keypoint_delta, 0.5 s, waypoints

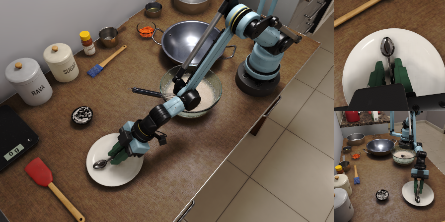R -164 775 336, -67 68 -29, -39 0 92, 20. Camera 805, 0 84 55, 100 0 0

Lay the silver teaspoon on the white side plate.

R505452504516501463485501536
